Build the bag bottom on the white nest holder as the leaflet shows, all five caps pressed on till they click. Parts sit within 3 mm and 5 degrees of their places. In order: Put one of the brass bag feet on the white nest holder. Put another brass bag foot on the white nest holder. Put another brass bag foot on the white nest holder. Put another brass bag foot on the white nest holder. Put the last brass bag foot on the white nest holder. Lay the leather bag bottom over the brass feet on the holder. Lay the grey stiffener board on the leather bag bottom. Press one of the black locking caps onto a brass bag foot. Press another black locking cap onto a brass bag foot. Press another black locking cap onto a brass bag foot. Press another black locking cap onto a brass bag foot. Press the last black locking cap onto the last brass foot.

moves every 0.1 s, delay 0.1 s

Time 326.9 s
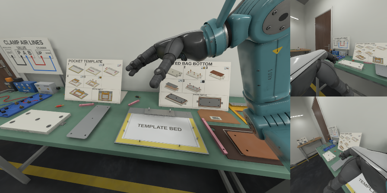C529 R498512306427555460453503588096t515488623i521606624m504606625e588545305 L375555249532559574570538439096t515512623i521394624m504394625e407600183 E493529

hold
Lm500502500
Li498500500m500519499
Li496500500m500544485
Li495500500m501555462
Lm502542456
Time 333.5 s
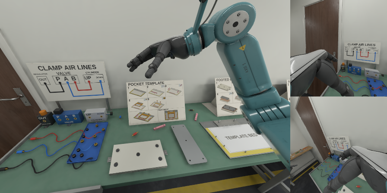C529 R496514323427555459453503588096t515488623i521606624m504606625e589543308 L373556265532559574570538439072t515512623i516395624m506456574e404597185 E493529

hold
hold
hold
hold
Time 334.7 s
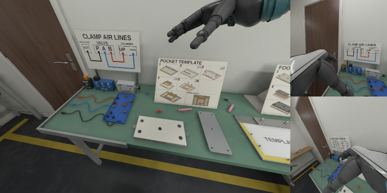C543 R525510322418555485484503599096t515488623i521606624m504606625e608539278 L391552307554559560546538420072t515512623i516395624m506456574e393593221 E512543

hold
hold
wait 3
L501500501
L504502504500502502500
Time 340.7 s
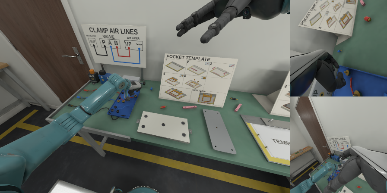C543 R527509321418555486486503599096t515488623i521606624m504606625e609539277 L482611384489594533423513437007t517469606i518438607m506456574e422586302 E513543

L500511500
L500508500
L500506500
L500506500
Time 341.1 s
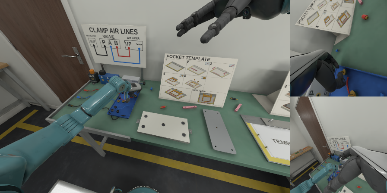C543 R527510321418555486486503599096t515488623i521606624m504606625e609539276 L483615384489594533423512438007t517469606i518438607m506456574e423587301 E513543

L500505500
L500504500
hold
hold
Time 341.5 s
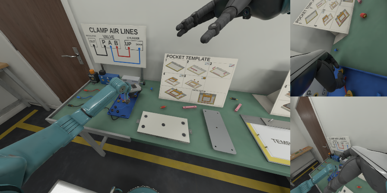C543 R527510321418555486486503599096t515488623i521606624m504606625e609539276 L482617384489594533423512438007t517469606i518438607m506456574e423587301 E513543

Lt500497500i500502500
Lt500495500i500504500
Li500505500
Li500505500
Li501505500
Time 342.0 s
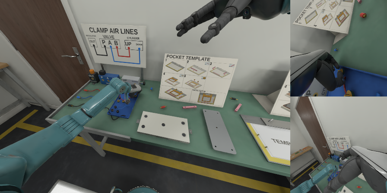C543 R527510321418555486486503599096t515488623i521606624m504606625e609539276 L482617384489594533422512438001t517465606i518442608m506456574e423587301 E513543

Lt500498500i500505500
Li501505500
Lt500497500
Lt500501499i500501499
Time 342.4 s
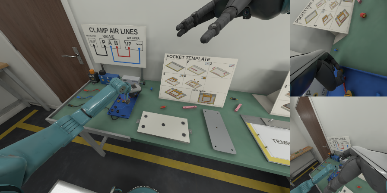C543 R527510321418555486486503599096t515488623i521606624m504606625e609539276 L482617384489594533423512438000t517463607i519446608m506457574e423587301 E513543

Lt501499498i500502498m500500498
Lt501498497i500503497m500500497
Lt501496498i501504498m500500497
Lm500500497
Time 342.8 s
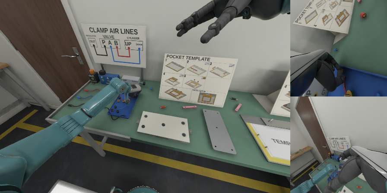C543 R527510321418555486486503599096t515488623i521606624m504606625e609539276 L482617384489594533423512438000t518463605i519447607m506456572e423587301 E513543

Lm500500497
Lt500497499i500502499m500500497
Lt500498500i500501500m500500497
L501494500m500500497
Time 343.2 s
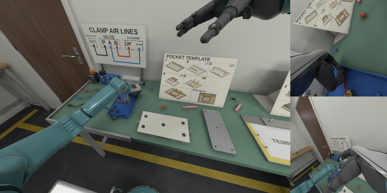C543 R527510321418555486486503599096t515488623i521606624m504606625e609539276 L482617384489594533423512438000t518463606i519448607m506456568e423587301 E513543

L501483500
L503470498500502500500t500497499i500503499
L507461494500504501500
L516460487500506500500
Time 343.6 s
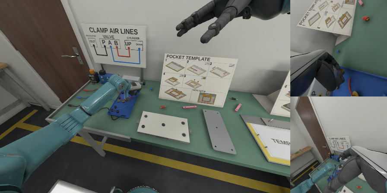C543 R527510321418555486486503599096t515488623i521606624m504606625e609539276 L483611384489594533422512439000t518463606i519447608m506456566e422585303 E513543

L527465479500508500500i501503498
L535474473500510500500t501496498
L539483470500510500500i501504498
L540491469499510500500
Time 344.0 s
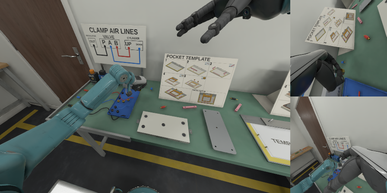C543 R527510321418555486486503599096t515488623i521606624m504606625e609539277 L493596376492594535415512448000t517463606i519448608m506456566e425582306 E513543

L541496468499509500500m500499499
L542500467500509500500
L542502468500509500500t500497499i500503498
L541505468499509500500m500500501
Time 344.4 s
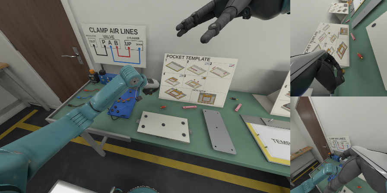C543 R527510321418555486486503599096t515488623i521606624m504606625e609539276 L511594362497594535409512460000t518463606i519448608m506456565e434583307 E513543

L541507468500510500500
L541509468500510499500
L540511468500509499500
L540513469500509500500
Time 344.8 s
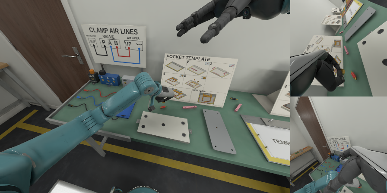C543 R527510321418555486486503599096t515488623i521606624m504606625e609539276 L531597347503594535404512475000t517463606i519448608m506456566e446586305 E513543

L539514469500510500500
L536515472500509500500
L531516476500508500500
L524516482500508499500
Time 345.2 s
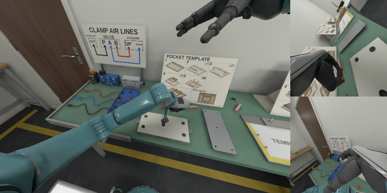C543 R527510321418555486486503599096t515488623i521606624m504606625e609539277 L547603335507594534402512487000t517463607i519448608m506456566e456588302 E513543

L516516487500507499500
L509513492499505500500
hold
hold
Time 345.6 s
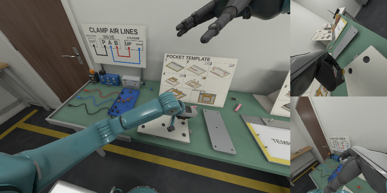C543 R527509321418555486486503599096t515488623i521606624m504606625e609539276 L553609330510594533401512496000t517463607i519448608m506456566e458589300 E513543

hold
L500503499
L501506497
L501509496
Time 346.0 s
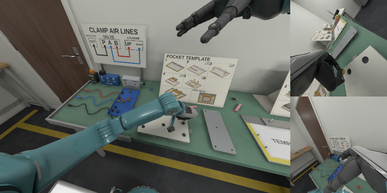C543 R527510321418555486486503599096t515488623i521606624m504606625e609539276 L553610329510594533401512496000t517463607i519448608m506456566e458589300 E513543

L501509496
L500508497501500500500
L500506499
L500505500
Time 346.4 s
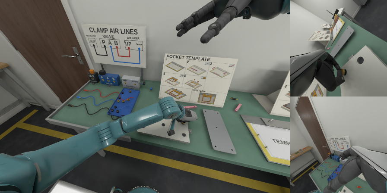C543 R527510321418555486486503599096t515488623i521606624m504606625e609539276 L553613328510594534401512496000t517463607i519448608m506456566e458591298 E513543

L500505500
L500504500
L500503500
Lt501496498i501504498
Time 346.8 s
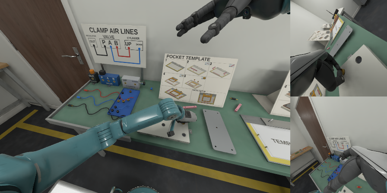C543 R527509321418555486486503599096t515488623i521606624m504606625e609539277 L554615328510594534401512496000t517463606i519448608m506456566e458592298 E513543

Lt501495498m500500499
Lt501496498
Li501503498
Lt500497499i500503498m500500501
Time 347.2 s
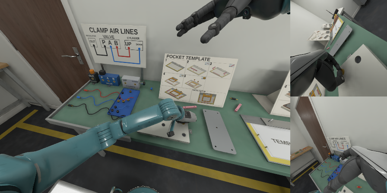C543 R527510321418555486486503599096t515488623i521606624m504606625e609539277 L553615328510594534401512496000t517463606i519448608m506456565e458592297 E513543

hold
Lt501497499
Lm500500501
hold
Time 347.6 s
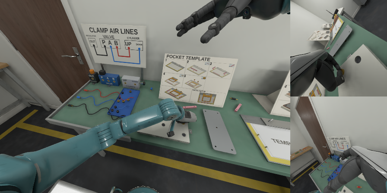C543 R527509321418555486486503599096t515488623i521606624m504606625e609539277 L553615328510594534401512496000t517463607i519448608m506456566e458592297 E513543

L501501500
hold
hold
hold
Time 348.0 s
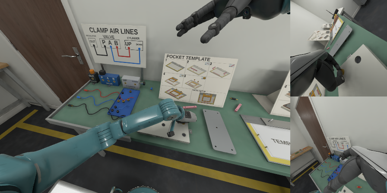C543 R527509321418555486486503599096t515488623i521606624m504606625e609539277 L554615328510594534401512496000t517463607i519448608m506456566e458592297 E513543

Lt500499500i500501500
Lt500501500i500499500
Lt500502500i500498500
Lt500502500i500498500
Lt500503500i499497500
Lt500506501i499493500m500500501
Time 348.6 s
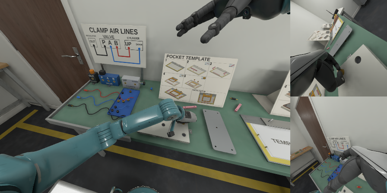C543 R527510321418555486486503599096t515488623i521606624m504606625e609539276 L554615328510594534401512496000t517465606i519446608m506456566e458592297 E513543

Lt500508500i499492500m500500502
Lt500507500m500499503
Lm500499504
Lt501499500m500500502
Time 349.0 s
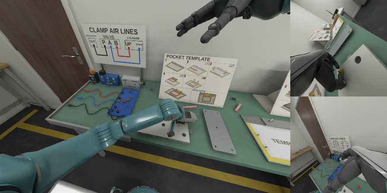C543 R527509321418555486486503599096t515488623i521606624m504606625e609539276 L554616328510594534401512496012t517473606i518438608m506455569e458592297 E513543

Lt501495499m500500502
L499498500t500495499m500500502
L498489501500499500500t500497500
L495479503500496500500
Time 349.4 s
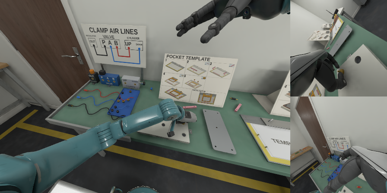C543 R527509321418555486486503599096t515488623i521606624m504606625e609539276 L553615328510594534401512496008t518469606i518438608m507455572e458591298 E513543

L483474508500492500500m500501501
L470475514500488500500
L461478519499487500500m500501501
L457482520499487500500m500501501
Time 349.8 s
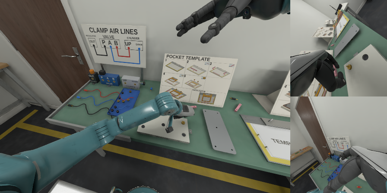C543 R527509321418555486486503599096t515488623i521606624m504606625e609539276 L544605332506594535402512483007t518469606i518438608m507456573e452590300 E513543

L455484521500487500500
L455486522500488500500
L454488522500488500500
L454489522500488501500
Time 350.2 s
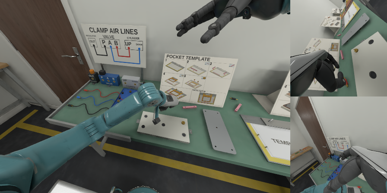C543 R527509321418555486486503599096t515488623i521606624m504606625e609539276 L528598340501594535406513468007t518469606i518438608m507457574e443590302 E513543

L454491522500488501500
L454492522500489500500
L453495522500489500500
L453496523500488500500
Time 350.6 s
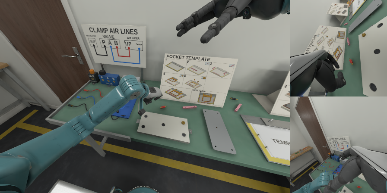C543 R527510321418555486486503599096t515488623i521606624m504606625e609539276 L505594351495594534414513450007t518469606i518438608m507457574e428588301 E513543

L453498523499488501500
L453501523499488501500
L453506522500487500500
L454510522500487500500
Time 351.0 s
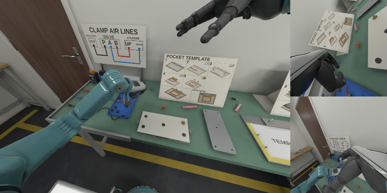C543 R527510321418555486486503599096t515488623i521606624m504606625e609539276 L485594360488594532424512436007t518469606i518438608m507457574e416587299 E513543

L456516521500488500500
L461522519500488500500
L470527514500489501500
L480529510501491501500
